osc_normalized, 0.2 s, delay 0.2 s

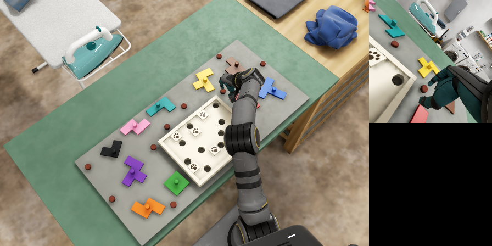R 517 -341 63, -1 1 -100, 100 -9 -1, 19, tips 12 18 104, 12 62 105, 5 37 62. Base. Camera 5 283 1323, 36 -29 -89, -67 -75 -3

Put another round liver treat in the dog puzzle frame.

[0.015, -0.007, -0.034, 0.000, 0.000, 0.000, 0.53, 0.000, 0.000, 0.000, 0.000, 0.000, 0.000, 0.000, 0.000, 0.000, 0.000, 0.000, 0.000]
